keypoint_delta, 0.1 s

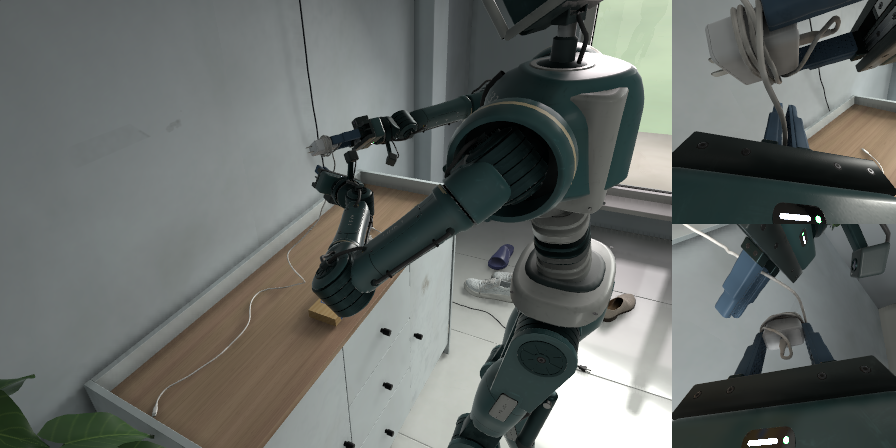R -44 417 1111, -89 0 -46, 38 -57 -73, 50. L -74 491 1118, -42 -1 91, 79 48 37, 7. Base. Camera 809, -4 50 86, 100 8 0

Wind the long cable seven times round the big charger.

R499500500514513474487486526 L497498505503502501496498498
